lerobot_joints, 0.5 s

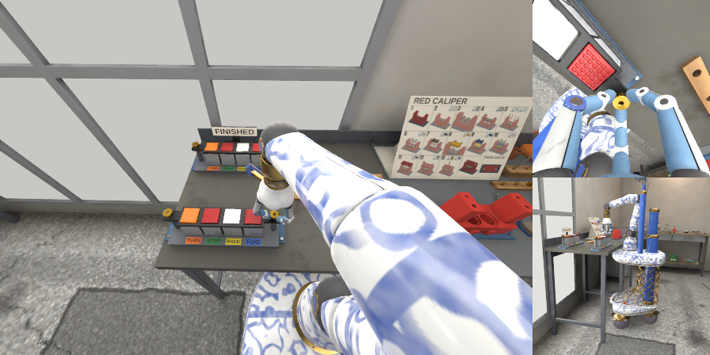R joints 7 -20 29 129 11 69 90, 274 129 974, 0 1 -100, 29 -96 -1, 18, tips 0 -17 146, 15 7 146, -15 8 146. Torso joints 420. Base. Head 0 50. Camera 17 152 1440, 64 0 -77, 0 -100 0
{"j1.pos": 7.0, "j2.pos": -20.3, "j3.pos": 29.4, "j4.pos": 129.0, "j5.pos": 11.0, "j6.pos": 69.2, "j7.pos": 90.2, "grip.pos": 13, "thumb_x.pos": 0.0, "thumb_y.pos": -17.1, "thumb_z.pos": 146.2, "index_x.pos": 15.3, "index_y.pos": 7.5, "index_z.pos": 145.7, "middle_x.pos": -15.3, "middle_y.pos": 8.4, "middle_z.pos": 145.8, "t1.pos": 419.9, "forward.pos": 0.0, "left.pos": 0.0, "turn_left.pos": 0.0, "pan.pos": 0.1, "tilt.pos": 50.1}

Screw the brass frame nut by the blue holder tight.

{"j1.pos": 18.5, "j2.pos": -23.0, "j3.pos": 37.5, "j4.pos": 128.9, "j5.pos": 14.8, "j6.pos": 70.5, "j7.pos": 125.2, "grip.pos": 2, "thumb_x.pos": 0.0, "thumb_y.pos": -1.0, "thumb_z.pos": 138.1, "index_x.pos": -5.2, "index_y.pos": -2.6, "index_z.pos": 133.4, "middle_x.pos": 3.9, "middle_y.pos": -3.4, "middle_z.pos": 133.9, "t1.pos": 420.6, "forward.pos": -0.1, "left.pos": 0.1, "turn_left.pos": 0.0, "pan.pos": 0.1, "tilt.pos": 50.1}
